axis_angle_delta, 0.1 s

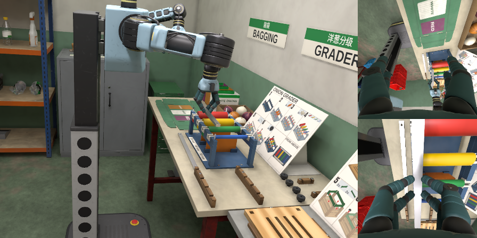R 388 -92 198, 0 0 -100, 100 2 0, 11, tips 19 -13 130, 19 15 131, -19 14 131, -19 -13 130. L 334 369 360, -8 -38 -92, 98 -21 0, 112, tips 19 66 131, 19 -66 131, -19 -66 131, -19 66 131. Base. Camera -22 -1324 620, 22 91 -35, 98 -20 10

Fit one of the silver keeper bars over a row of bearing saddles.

right position: 7.9 0.3 1.5; rotation: -0.63 0.74 0.26 0.1; gripper: 0.0; thumb: 0.0 2.4 -1.4; index: 0.0 -3.7 -2.5; middle: 0.0 -3.8 -2.5; ring: 0.0 3.6 -2.4
left position: 0.0 0.0 0.0
base: 0.0 0.0 0.0
